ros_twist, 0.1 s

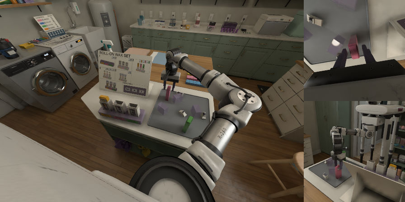R 786 113 110, 0 -1 -100, -5 100 -1, 46. Base. Camera 244 29 564, 63 24 -74, 36 -93 0

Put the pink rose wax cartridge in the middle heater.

twist: {linear: {x: 0.000, y: 0.000, z: 0.000}, angular: {x: 0.00, y: 0.00, z: 0.00}}
gripper: {position: 0.046}
cmd_vel: {linear: {x: 0.000, y: 0.000}, angular: {z: 0.00}}
